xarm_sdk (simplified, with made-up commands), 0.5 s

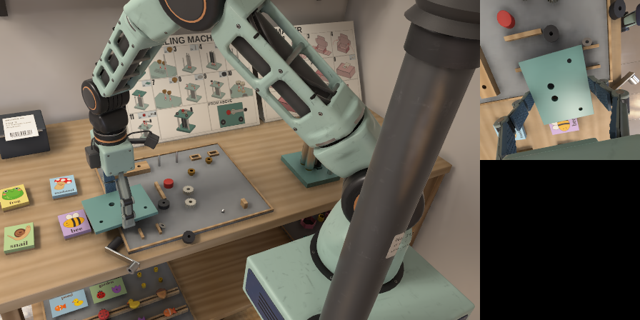R 463 278 42, 0 -2 -100, -100 -6 0, 110. Base. Camera -280 430 698, 70 -43 -57, -47 -88 9
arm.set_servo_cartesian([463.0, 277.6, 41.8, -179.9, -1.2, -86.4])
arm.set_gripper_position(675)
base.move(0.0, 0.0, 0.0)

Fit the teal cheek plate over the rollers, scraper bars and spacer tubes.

arm.set_servo_cartesian([463.3, 187.9, 112.8, -180.0, -0.6, -70.3])
arm.set_gripper_position(615)
base.move(-0.2, -0.1, 0.0)
